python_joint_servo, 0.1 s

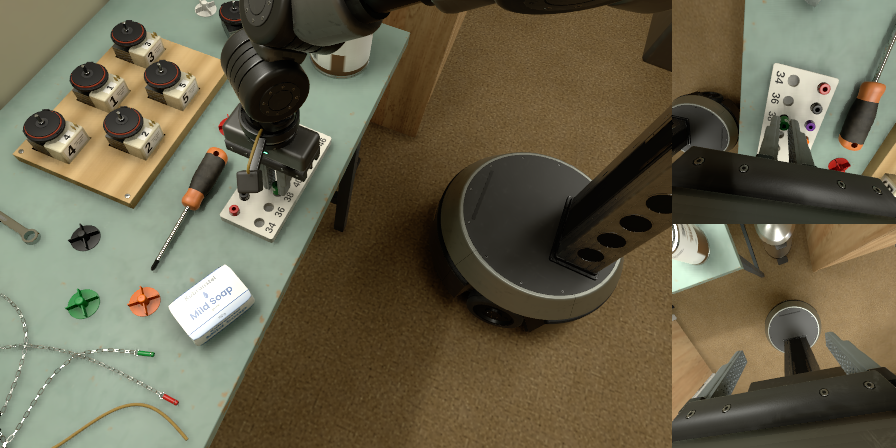R joints 139 1 -87 114 -68 45 -147, 317 17 306, 0 0 -100, 0 -100 0, 110. L joints -55 136 12 83 -40 29 38, 527 552 40, 0 0 -100, 100 3 0, 13. Torso joints 637. Camera 327 840 603, 15 -43 -89, -90 -44 6
right.servo_j([2.423, 0.025, -1.526, 1.994, -1.187, 0.783, -2.562])
right.gripper.move(0.110)
left.servo_j([-0.968, 2.381, 0.218, 1.453, -0.703, 0.513, 0.655])
left.gripper.move(0.013)
torso.move(0.637)

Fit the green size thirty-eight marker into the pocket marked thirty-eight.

right.servo_j([2.423, 0.024, -1.527, 1.992, -1.188, 0.783, -2.563])
left.servo_j([-0.977, 2.381, 0.220, 1.449, -0.699, 0.511, 0.656])
left.gripper.move(0.000)
